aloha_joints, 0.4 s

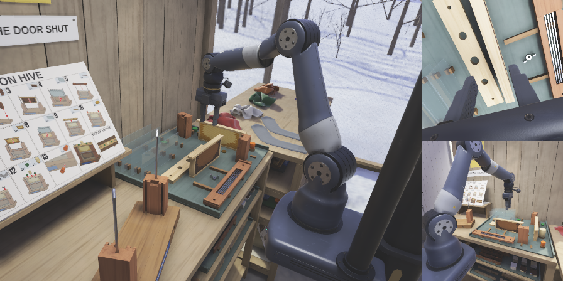R joints 21 35 73 0 73 74, 524 -175 215, 0 0 -100, -100 7 0, 44. Torso joints 556. Base. Camera 80 797 639, 36 -83 -43, -89 -44 9
[0.362, 0.607, 1.266, 0.000, 1.268, 1.284, 0.40, 0.556, 0.000, 0.000, 0.000]

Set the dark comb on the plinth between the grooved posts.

[0.359, 0.610, 1.287, 0.000, 1.245, 1.278, 0.40, 0.556, 0.000, 0.000, 0.000]
